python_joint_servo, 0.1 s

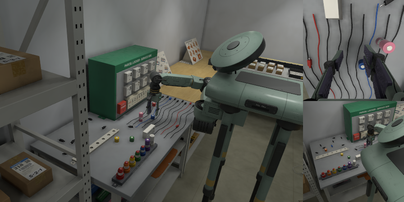R joints 81 102 -76 120 -72 96 -49, 603 -130 94, -1 1 -100, 100 0 -1, 45. Torso joints 593. Base. Camera -9 1142 857, 40 -81 -43, -88 -48 8
arm.servo_j([1.412, 1.773, -1.328, 2.090, -1.261, 1.679, -0.849])
arm.gripper.move(0.045)
torso.move(0.593)
base.move(0.000, 0.000, 0.000)

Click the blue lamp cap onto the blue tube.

arm.servo_j([1.435, 1.744, -1.377, 1.989, -1.328, 1.678, -0.986])
